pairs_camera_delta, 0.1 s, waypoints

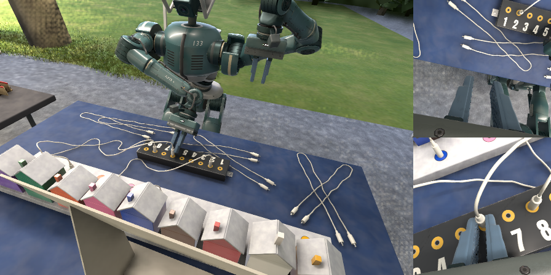R -121 43 801, -36 93 -4, -89 -33 30, 11. L 163 -188 681, -7 78 62, -96 -23 18, 23. Base. Camera 597, 7 -79 -62

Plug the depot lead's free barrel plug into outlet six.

R: position x=-1 y=+7 z=+7 rotation rx=+0.3 ry=+0.9 rz=+0.3 grip=-11 | L: position x=+0 y=+0 z=+0 rotation rx=-0.2 ry=+0.0 rz=-0.2 | base forward=+0 left=-1 turn_left=+0.0
